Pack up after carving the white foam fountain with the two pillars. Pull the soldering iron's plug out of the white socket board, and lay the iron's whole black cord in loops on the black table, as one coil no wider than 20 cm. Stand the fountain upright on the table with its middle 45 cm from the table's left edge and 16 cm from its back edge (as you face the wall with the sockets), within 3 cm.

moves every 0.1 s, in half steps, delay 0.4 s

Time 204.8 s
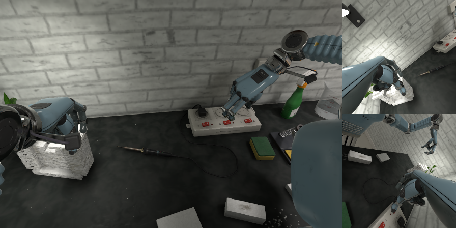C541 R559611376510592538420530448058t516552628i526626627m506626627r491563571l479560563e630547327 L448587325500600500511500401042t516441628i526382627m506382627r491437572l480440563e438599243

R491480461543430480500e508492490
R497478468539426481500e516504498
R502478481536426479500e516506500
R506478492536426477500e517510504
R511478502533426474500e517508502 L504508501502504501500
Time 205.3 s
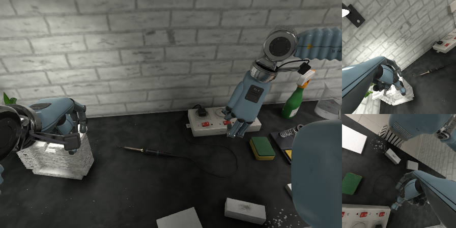C541 R553605363494563578475574438058t516552628i526626627m506626627r491563571l479560563e627540321 L448587325500600500511500401042t516441628i526382627m506382627r491437572l480440563e438599243

R515478511532428472500 L512520506506508501500
R514476517534428469500 L519536510512514499500
R514476525536428469500 L526550513515520501500
R514478534538430469500 L528556514516522500500
R513478540538432469500e531510493 L528556516518520500500
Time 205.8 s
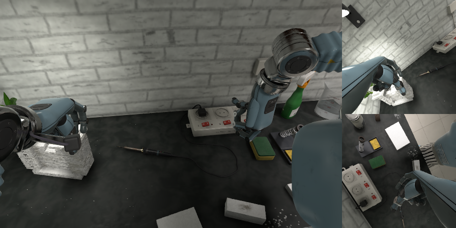C541 R552598361447542574530591471058t516552628i526626627m506626627r491563571l479560563e632542321 L449588325500600501509501400042t516441628i526382627m506382627r491437572l480440563e438602242

R507478548540430468500e532514495 L527556518518520500500
R503480555540430468500e531520501 L525556521516518498500
R492484563533432464500e515520511 L524556525514514499500
R480488571529432458500e492516520 L523554528514512499500
R466494574525436451500e466508529 L521554530514510499500
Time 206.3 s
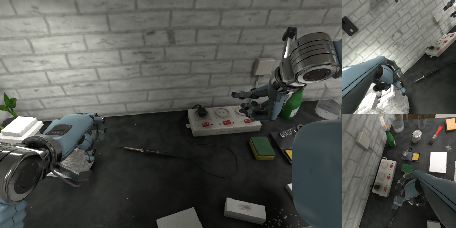C541 R554591368419542540556575534058t516552628i526626627m506626627r491563571l479560563e640545320 L456602330501599516491516402042t516441628i526382627m506382627r491437572l480440563e441620237

R457500572526440445500e444502532 L520554532514508499500
R451508565531444441500 L520552534515506501500
R450514557536448442500 L521550536513504501500
R452518548541448447500 L521548538508502500500
R455522543549448454500 L519548539506500501500
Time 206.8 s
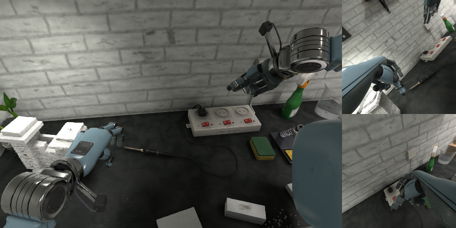C541 R550590385429570502539537584058t516552628i526626627m506626627r491563571l479560563e636548326 L463617338504596529479529407042t516441628i526382627m506382627r491437572l480440563e447636236

R458526539552446459500 L520546541504498501500
R459532534553442465500 L523542544
R465538533553438471500e517536521 L523542546498496500500
R470544532550434476500 L524540548492494502500
R476552528543428480500 L528534551484494502500
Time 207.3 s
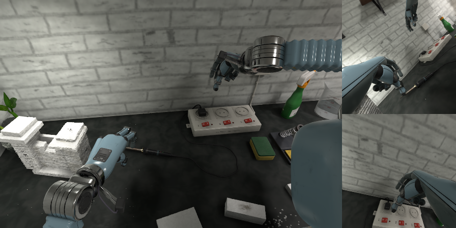C541 R539595400473596509497489599058t516552628i526626627m506626627r491563571l479560563e624551332 L468631349504593537477537410042t516441628i526382627m506382627r491437572l480440563e451646239

R486564528534426480500e540580530 L531528554476492502500
R500578527520428473500e513548520 L528518549469492501500
R510584524507432468500e461492507 L524510542465494500500
R514576517498442464500e410460503 L521504538463494498500
R522574515494454456500e385466502 L521502536460494497500
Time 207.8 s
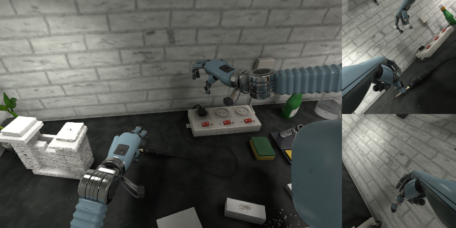C541 R531607411483590540434459563058t516552628i526626627m506626627r491563571l479560563e632566339 L476642363502596529480529406042t516441628i526382627m506382627r491437572l480440563e449645254

R523558511492470457500e400486503 L519500530465496498500
R517536504495484468500e433498503 L516496523471498499500
R510520500498492482500 L511496514481498498500
hold
L502500500500500500500
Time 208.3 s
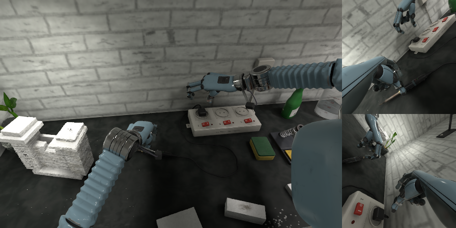C541 R535629416494594535402488514058t516552628i526626627m506626627r491563571l479560563e611562341 L483646373502600494485494401042t516441628i526382627m506382627r491437572l480440563e445630281

R500498500
hold
R500504502 L500504498
R500512502 L500512498
R499524504499500502500 L500522500500502500500
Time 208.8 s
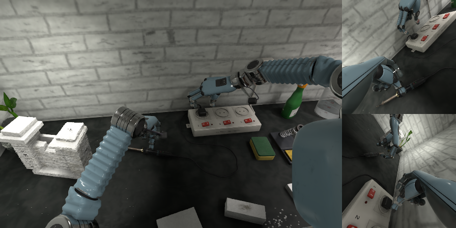C541 R537633416503594533400500509058t516552628i526626627m506626627r491563571l479560563e606562341 L485645374503598482486483402042t516441628i526382627m506382627r491437572l480440563e447628287

R499536506499500504500 L500530498
R500540508501498506500 L498536499500502500500
R501540506501498506500 L500536498
R501534506 L500532498500502500500
R501524504500500502500 L500524498
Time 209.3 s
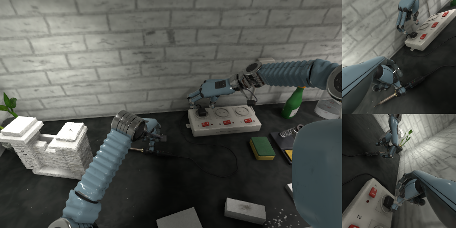C541 R537638417502595532400499509058t516552628i526626627m506626627r491563571l479560563e607566343 L485650374503598482485483403042t516441628i526382627m506382627r491437572l480440563e447630285

R500514502 L500514498
L501506498
hold
hold
Ri500499500m500499500 L500498500t500501499i500501500m500501500
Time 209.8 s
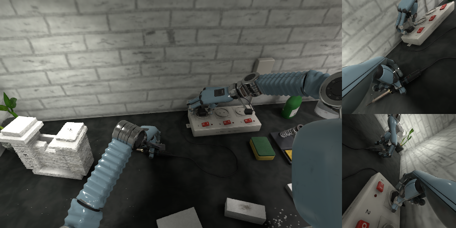C541 R537646419498595533400496508058t516552628i526626627m506626627r491563571l479560563e608573346 L484658374503598482484483403042t516441628i526382627m506382627r491437572l480440563e447634282

Rt500504499i500495500m500495500 Lt500497499i500505500m500505500
Lt500496499
Rt500504500i500495500m500495500 Lt500495499i500505500m500505500
Rt500505500i500495500m500495500 Lt500495499i500505500m500505500
Rt500505500i500495500m500495500 Lt500495499i500505500m500505500
Rt500501500i500495500m500495500 Lt500495502i500505500m500505500
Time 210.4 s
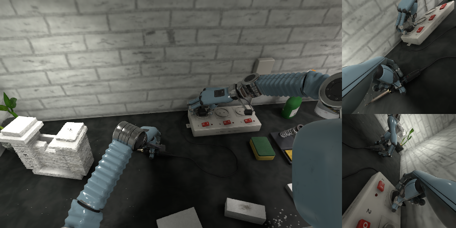C541 R537646419498594533400496508050t516555628i526623627m506622627r491563571l479560563e608573346 L484658374503598482484483403036t516438627i526386627m506386627r491437572l480440563e447634282

Rt500498500i500495500m500495500 Lt500495500i500505500m501505500
Ri500499500m500495500 Lt500495499i500505500m501505500
Ri500501500m500495500 Li500505500m500505500
Rt500504500i500498500m500499500r500500499l501500499 Lt500499501i500505500m499500500
Rr500500498l501500498 Lt500499500i500501499m500502499r500500499l500500499
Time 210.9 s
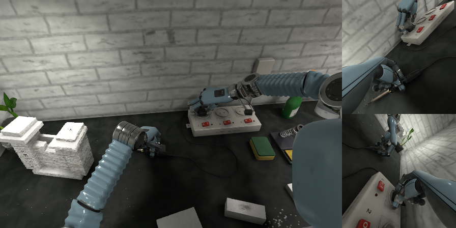C541 R537646419498594533400495508042t516558628i526617627m506615627r491563571l479560563e608573346 L484658374503598482484483403020t517429628i526393627m507393627r491437572l480440563e447634282

Rt500505500i500497500m500499499r500500497l501500497 Lt500492498i499504498m500505498r500500497l501500497
Ri499496500m500497499r500500496l501500497 Lt501485495i498508497m500509497r500501496l501500496
Rl501500497 Lt501485495i498509498m499509497r500500496
Rr499500497 Lt501485496i498512498m499512497r499500496l501500496
R502500500500500500500l500501498 Lt502484492r499500496
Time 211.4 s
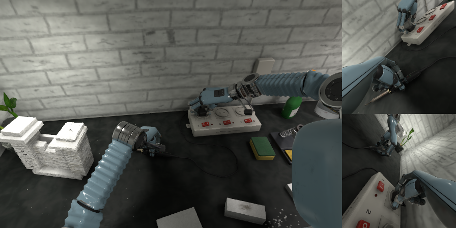C541 R537646419498594533400495508040t516559628i526617627m506614627r491563570l480560561e608573346 L484658374503598482484483403016t516428628i526396627m507395627r491437570l479440562e447634282

Lr499500496l501500497
Lr500500496l500500497
hold
Lr500500496l500500497
hold
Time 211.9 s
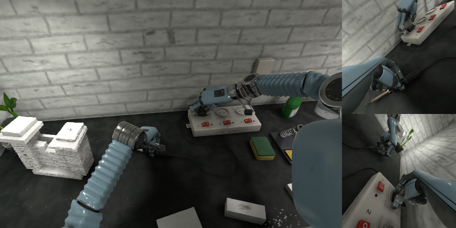C541 R537646419498595533400495508039t516559628i525616628m506614627r490563566l479561558e608574346 L484658374503598482484483403013t516427627i525397627m506397627r491438564l479439557e447634282

Lr499499498l501499497
hold
Lr499498499l500499498
hold
hold
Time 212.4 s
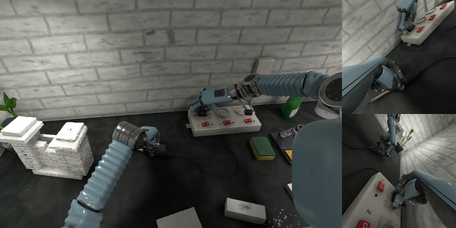C541 R537646419498595532400495508039t516559628i525616628m506614627r490563566l479561557e608574346 L484658374503598482484483403013t516427626i525397627m507397627r490438559l479438552e447634282

Rt500502500i500497500m500498500 L502496500r500498499
Rt500501500i500499500m500499500
R500498500t500499500i500501500m500501500l500501500
Rt500497500i500502500m500502500l500501500
Ri500502500l500499500
Rl501499500
R500498498t500501500
R500496498t500503500
hold
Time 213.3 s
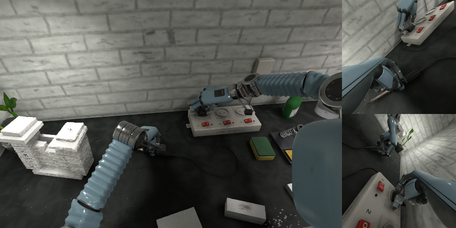C541 R537646419498595533400495508042t516558628i525618628m507615627r490563566l478562557e608573346 L485658374503598482484483403013t516427626i525397627m507397627r490435558l478438551e447634282

Rt500501500i500502500m500505500r500500503l501500502
R502498500
hold
Rm500501500
Rt500499500r500500502l501500501
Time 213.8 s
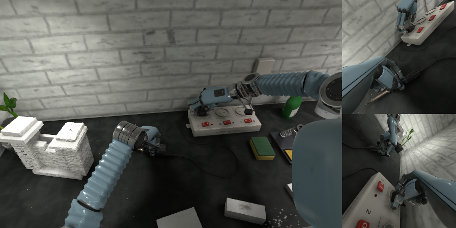C541 R537646419498595533400495508042t516559628i525619628m507617627r490562566l478561558e608573346 L485658374503598482484483403013t516427626i525397627m507397627r490435558l478438551e447634282

Ri500499500m500499500r500501503l501500503
Rt500503499i500495500m500495500
hold
Ri500495500m500495500r500500501
R500498498t500499500i500495500m500495500
Ri500495500m501500500
Ri500495500m500501500
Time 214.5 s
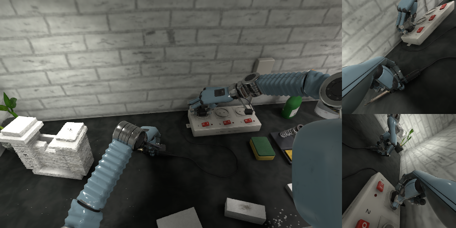C541 R537646419498595533400495508041t516559627i525618628m507618627r490563571l479561562e608573346 L485658374503598482484483403013t516427626i525397627m507397627r490435558l478438551e447634282

R500500500i500495500
Ri500500499m500499500
Rt501507500i499497499m500495499r500500498l501500498
Rt501514499i499493498m500491498r500499496l501500496
Rt501515499i499492499m500491498
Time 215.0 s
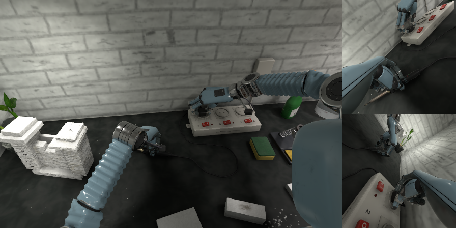C541 R537646419498595533400495508037t516559627i526610628m507616627r491563572l479561563e608573346 L485658374503598482484483403013t516427626i525397627m507397627r490435558l478438551e447634282

Rt501511499m500493499r500500496l501500496
Rt501512498m499492498r500500496l501500497
Rt501513498i499491498m499491498r500500496l501500497
Rt501515498i499490498r499500496l501500497
Rt502516498i499489498m500489498r499500496l500500497
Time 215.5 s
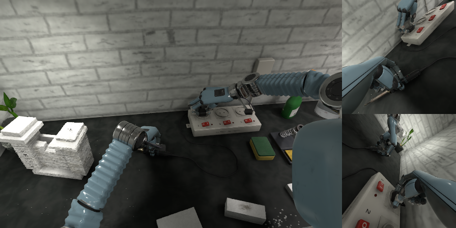C541 R537646419498595533400495508032t516563628i525610627m507613627r491562568l479561559e608573346 L485658374503598482484483403013t516427626i525397627m507397627r490435558l478438551e447634282

Rr499500496l500500497
R500492498l500500497
R500482498
R500470498m499489497r500502498l500501498
R500458498
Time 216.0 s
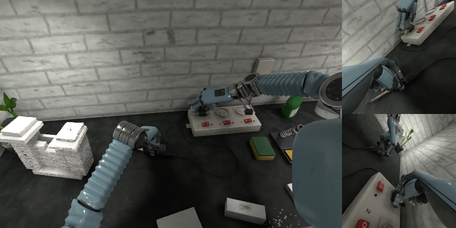C541 R537646419498595533400495508031t516564627i526610627m507613627r491562562l479561554e608573346 L485658374503598482484483403013t516427626i525397627m507397627r490435558l478438551e447634282

R497452495503502503500t502518496i498485497m499485496
R496470491503504505500t501511497m500492500r499502499 L500500498
R485466481507512513500t500508497i499493499m500494500r499502499
R473452463511520522500t499490503i501500503m500498503r500500513l502498512
R481466470510514516500t499496502i501500503m500498503
